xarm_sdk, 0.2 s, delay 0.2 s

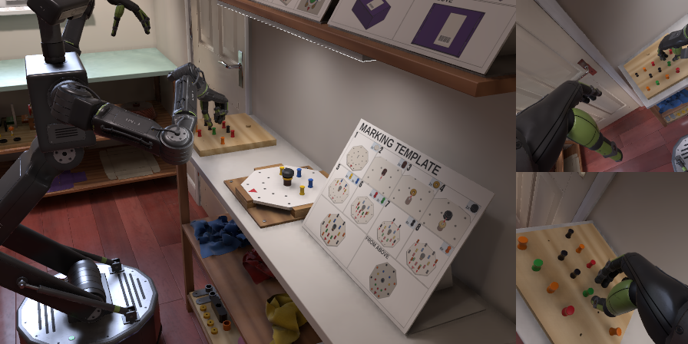R 497 -92 71, 8 2 -100, 90 42 8, 21, tips 15 29 125, 24 65 125, 7 65 125, -10 40 66, -22 39 60. L 288 177 343, 0 0 -100, -100 0 0, 96, tips 15 12 123, 21 -106 124, 4 -106 125, -13 -107 122, -28 -104 102. Base. Camera -25 -1737 685, 35 84 -42, 92 -38 0
right.set_servo_cartesian([496.6, -92.2, 71.0, 175.6, 0.9, 115.0])
right.set_gripper_position(190)
right.move_thumb(14.8, 28.6, 124.7)
right.move_index(23.8, 65.2, 125.4)
right.move_middle(6.8, 65.0, 125.1)
right.move_ring(-9.6, 40.0, 65.7)
right.move_little(-21.6, 39.0, 60.0)
left.set_servo_cartesian([288.0, 176.8, 342.8, 179.9, 0.0, -90.0])
left.set_gripper_position(850)
left.move_thumb(15.0, 12.0, 123.1)
left.move_index(21.1, -105.6, 124.2)
left.move_middle(4.0, -106.2, 125.3)
left.move_ring(-12.6, -106.9, 121.5)
left.move_little(-28.1, -104.4, 102.2)
base.move(0.0, 0.0, 0.0)

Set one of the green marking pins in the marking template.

right.set_servo_cartesian([494.6, -86.0, 62.9, 175.3, 0.6, 115.5])
right.set_gripper_position(186)
right.move_index(23.5, 65.4, 126.1)
right.move_middle(6.7, 65.0, 125.1)
right.move_little(-21.5, 39.1, 60.1)
left.set_servo_cartesian([287.9, 176.0, 342.8, 180.0, 0.1, -90.0])
